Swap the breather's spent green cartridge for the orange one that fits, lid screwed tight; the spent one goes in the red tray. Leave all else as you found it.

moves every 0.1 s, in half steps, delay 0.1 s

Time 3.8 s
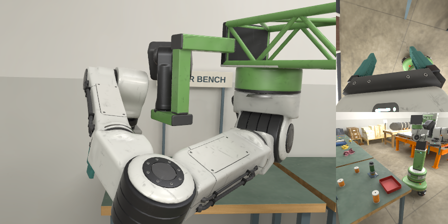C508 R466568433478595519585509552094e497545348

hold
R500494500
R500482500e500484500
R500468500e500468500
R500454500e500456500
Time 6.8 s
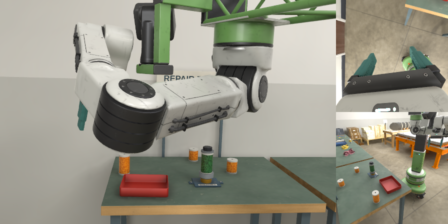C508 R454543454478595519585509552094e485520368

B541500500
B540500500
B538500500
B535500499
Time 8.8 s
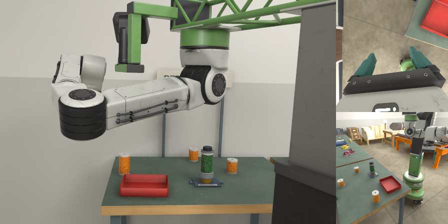C508 R430562504480596518584507554094e454529415

R575540593492518498500e445502592
R595522583492522498500
R607510573492524498500e455492604
R613502569492524498500e455462612
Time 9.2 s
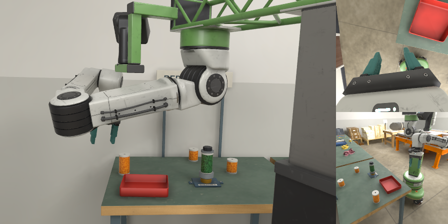C508 R444572524483597515590509544062e442531435

R613502567492524498500e459460620
R611504567492524498500e471478636
R613504567492526498500
R613502567492526498500
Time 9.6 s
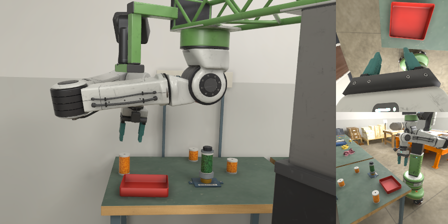C508 R468573539487598512596510526062e434524461

R611502567494524496500
R611502567494524496500
R613502567494526496500
R613502567494526496500
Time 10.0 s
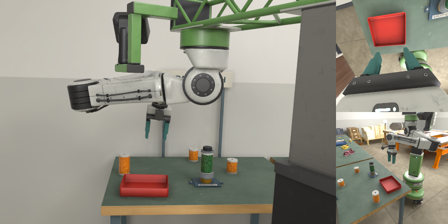C508 R492573553490599509599509508062e436525494

R613504567494524496500
R613504567494524496500e571496625
R613502567494526496500e575494613
R611502567496526496500e583498603
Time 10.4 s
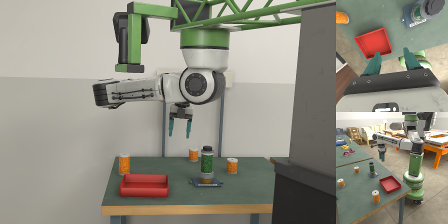C508 R516574568494600505599506489062e449525524

R611502567496526496500e587498593
R609504565496524494500
R604508561496522494500
R574526545498516496500
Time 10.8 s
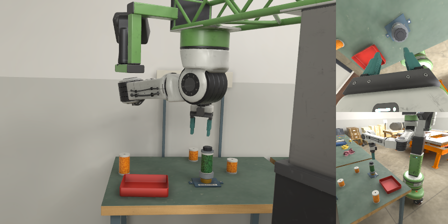C508 R540575582498600501595502470062e468524545

R542540526500510498500
R514532510
hold
hold
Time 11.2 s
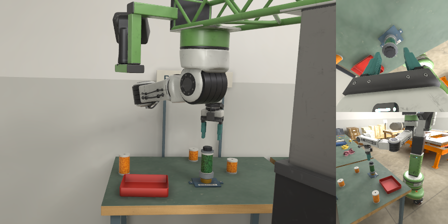C508 R551581589500600500593500462062e478528551

hold
hold
hold
R500498500
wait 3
R486522490500520500500
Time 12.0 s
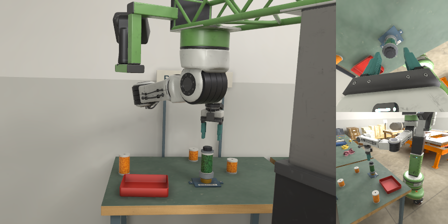C508 R551581589500600500593500462062e478528551

R474546484500538500500
R478552486500532500500e480522482
R490544492500516500460e488516488
R496528496500504500460
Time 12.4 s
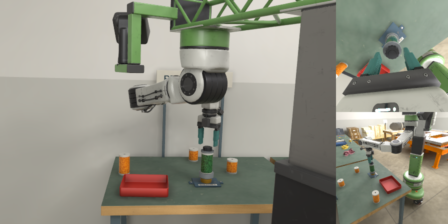C508 R547589587500600500584500446062e474532548

R498514500500500500460
hold
hold
R500498500500500500460
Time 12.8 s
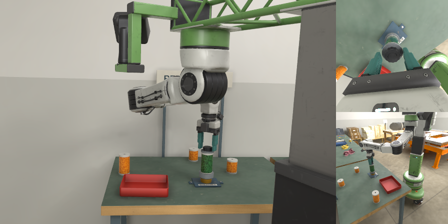C508 R547593586500600500583500444055e474533547

R500498500500500500460
R498498500500500500490
R500498500500500500490
R500498500500500500490
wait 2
R498500500500470500500
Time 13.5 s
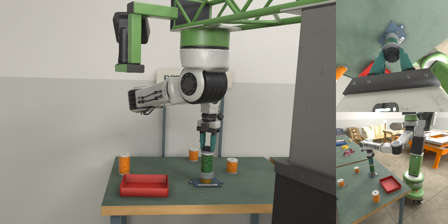C508 R547593586500600500583500444040e474533547

R498502500500438500500
R498504500500410500500
R500506500500392500500e502524494
R500506500500384500500
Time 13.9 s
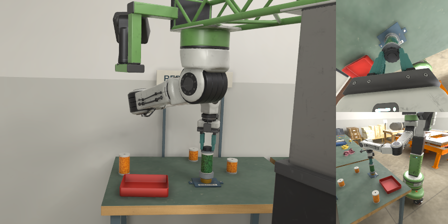C508 R547593586500600500598500480040e475536547

R498506500500380500500e504526494
R498506500500380500500
R498506500500380500500
R498506500500380500500e504530490
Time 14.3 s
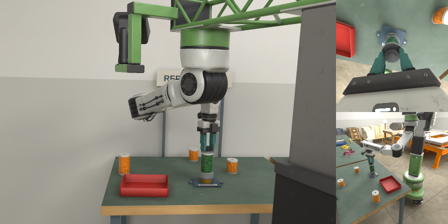C508 R547593586500600500579500561040e476541546

R498506500500380500500
R498506500500380500500
R498506500500380500500
R498506500500380500500e510534490
